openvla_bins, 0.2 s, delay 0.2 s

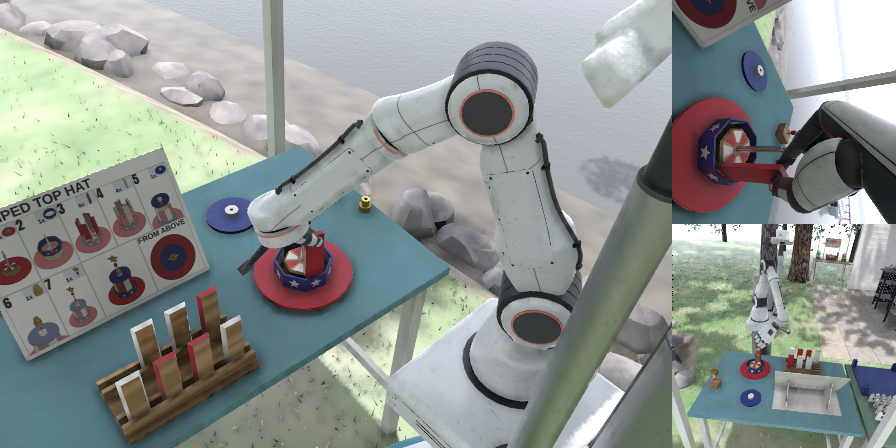R -49 25 1283, 48 41 78, -47 -63 62, 0, tips 21 52 176, 23 79 178, 9 64 89, -15 60 80, -31 60 73. Base. Camera 1857, 4 -73 -68

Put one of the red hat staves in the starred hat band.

128 131 131 128 128 128 0 128 128 128 128 128 128 128 128 128 128 128 128 128 128 128 128 128 128
